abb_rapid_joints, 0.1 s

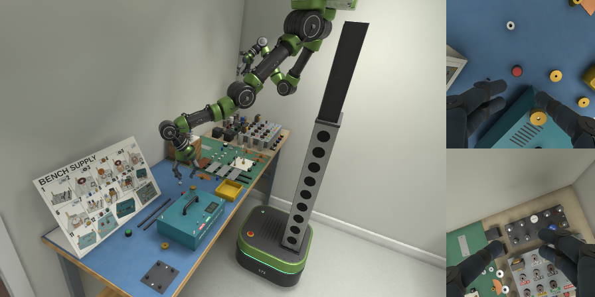R joints 17 12 128 48 -110 110, 534 -265 1243, 37 -4 -93, -26 -96 -6, 42, tips 0 -30 145, 12 29 147, -12 29 146. L joints 50 35 37 -10 -112 -15, 385 604 920, -1 -2 -100, -82 -57 2, 34, tips 0 26 146, 12 -25 147, -12 -25 146. Torso joints 828. Base. Camera -145 1382 1556, 37 -81 -46, -88 -46 9
T_ROB_R: MoveAbsJ [16.7,11.9,127.7,47.6,-109.9,109.9], vmax, fine, tool0;
T_ROB_R: g_MoveTo 41.7;
T_ROB_R: Set_thumb [0.0,-29.9,145.3];
T_ROB_R: Set_index [11.5,29.0,146.9];
T_ROB_R: Set_middle [-11.5,28.8,146.3];
T_ROB_L: MoveAbsJ [49.7,35.0,37.2,-9.7,-112.0,-15.3], vmax, fine, tool0;
T_ROB_L: g_MoveTo 33.7;
T_ROB_L: Set_thumb [0.0,25.8,145.8];
T_ROB_L: Set_index [11.5,-24.8,146.7];
T_ROB_L: Set_middle [-11.5,-25.2,146.4];
Set_torso [827.7];
Set_base [0.0,0.0,0.0];

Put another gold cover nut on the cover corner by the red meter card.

T_ROB_R: g_MoveTo 41.6;
T_ROB_R: Set_thumb [0.0,-30.1,145.3];
T_ROB_R: Set_index [11.5,28.7,146.9];
T_ROB_R: Set_middle [-11.5,28.6,146.2];
T_ROB_L: MoveAbsJ [52.8,33.7,38.1,3.1,-112.2,4.0], vmax, fine, tool0;
T_ROB_L: g_MoveTo 33.4;
T_ROB_L: Set_thumb [0.0,25.9,145.8];
T_ROB_L: Set_index [11.5,-24.6,146.7];
T_ROB_L: Set_middle [-11.5,-25.3,146.4];
Set_base [-0.1,0.2,0.0];
